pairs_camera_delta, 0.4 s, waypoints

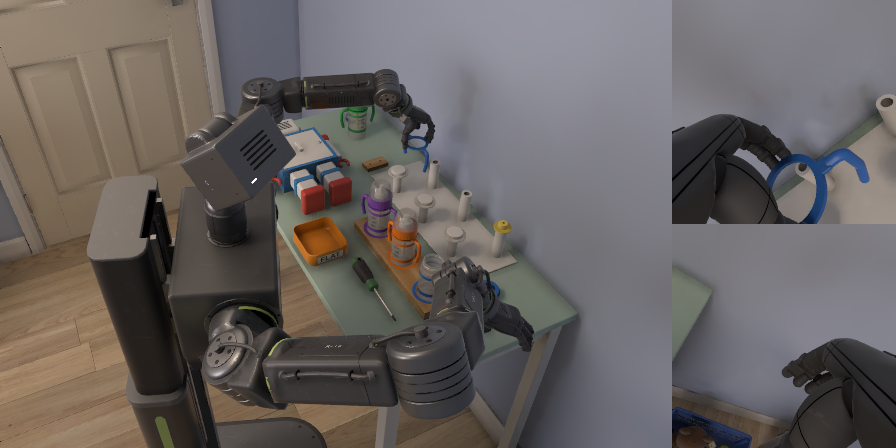R 295 212 1174, 0 74 67, 100 -6 7, 80, tips 13 -7 104, 18 86 105, 3 86 105, -11 86 102, -24 85 87. L 209 -213 1651, 0 74 67, -88 32 -36, 56, tips 13 -5 105, 20 -73 106, 5 -74 105, -8 -34 49, -18 -34 44. Base. Camera 1147, 0 -74 -67

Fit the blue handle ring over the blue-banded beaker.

R: position x=+0 y=+0 z=+0 rotation rx=+0.0 ry=+0.0 rz=+0.0 grip=+1 thumb thumb_x=+0 thumb_y=-1 thumb_z=+0 index index_x=+0 index_y=+1 index_z=+0 ring ring_x=+0 ring_y=-1 ring_z=+0 little little_x=+0 little_y=+0 little_z=+0 | L: position x=+74 y=+28 z=-90 rotation rx=+0.0 ry=-2.2 rz=-1.8 grip=-15 thumb thumb_x=+0 thumb_y=-8 thumb_z=+0 index index_x=+0 index_y=+4 index_z=+0 middle middle_x=+0 middle_y=+4 middle_z=+0 ring ring_x=+0 ring_y=-1 ring_z=-1 little little_x=+0 little_y=+0 little_z=+0 | base forward=+0 left=+0 turn_left=+0.0
